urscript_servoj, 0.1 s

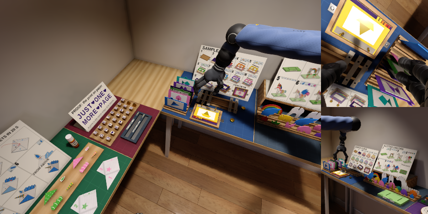R joints 90 40 -101 91 -70 3 41, 845 -208 941, 5 17 -98, -19 97 16, 96, tips 0 -64 177, 15 54 178, -15 54 178. Torso joints 776. Base. Camera 136 0 1589, 66 6 -75, 9 -100 0
servoj([1.5749, 0.6903, -1.7568, 1.5893, -1.2223, 0.0581, 0.7136])
rq_move(94)
set_thumb([0.000, -0.064, 0.177])
set_index([0.015, 0.054, 0.178])
set_middle([-0.015, 0.054, 0.178])
set_torso([0.776])
set_base([0.000, 0.000, 0.0000])

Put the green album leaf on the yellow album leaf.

servoj([1.5530, 0.6741, -1.7010, 1.5983, -1.2421, 0.0102, 1.0276])
rq_move(126)
set_thumb([0.000, -0.055, 0.177])
set_index([0.015, 0.042, 0.178])
set_middle([-0.015, 0.042, 0.178])
set_base([0.000, 0.000, -0.0001])
